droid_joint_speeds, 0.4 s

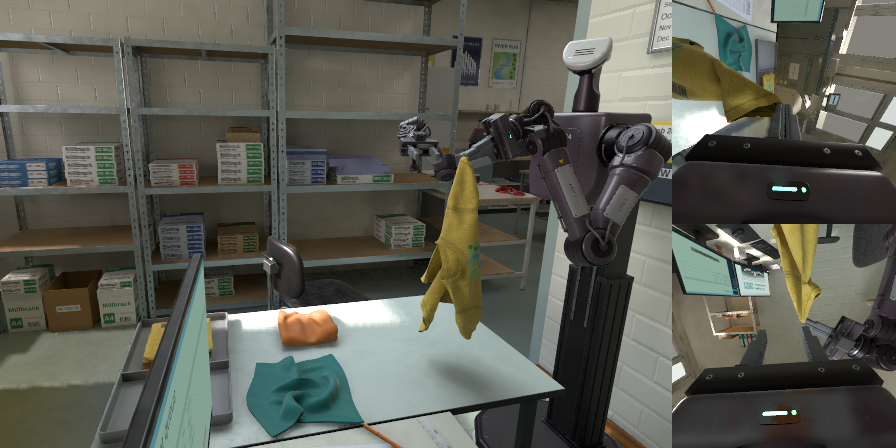R joints 55 41 -31 97 -60 22 61, 558 -34 561, 18 96 -20, -98 18 0, 50. L joints 31 10 -19 136 -6 -104 -63, 525 135 577, 88 0 -47, 47 0 88, 0. Torso joints 851. Base. Camera 1134 1093 662, -26 -94 -24, -97 26 2

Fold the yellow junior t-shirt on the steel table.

[-0.05, -0.02, -0.03, 0.00, 0.04, -0.03, -0.05, 0.55, 0.03, -0.01, -0.01, -0.01, 0.00, -0.02, 0.01, 0.99, 0.000, 0.000, 0.000, 0.000]
